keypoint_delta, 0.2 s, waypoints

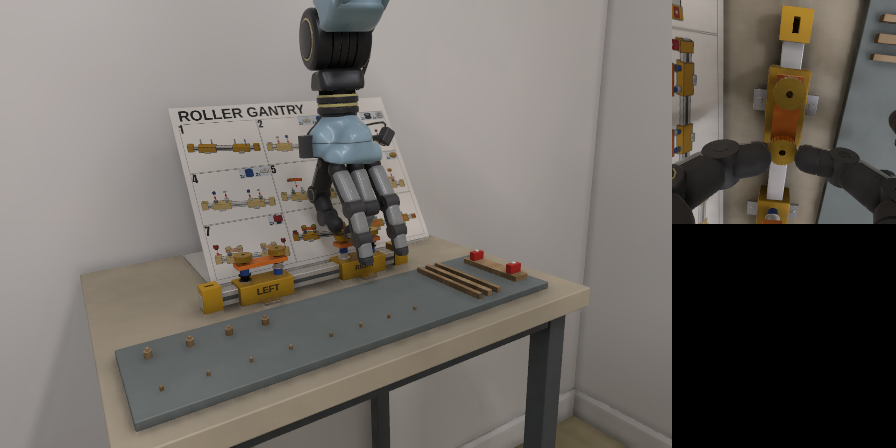R 2 202 713, 0 100 1, 55 1 -84, 18, tips 0 -22 159, 30 96 176, 0 19 161, -30 95 176. Camera 272, -1 26 97, 100 5 0

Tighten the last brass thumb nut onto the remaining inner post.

R500500501488500494514500505t500497500i500501500m500503500r500501499
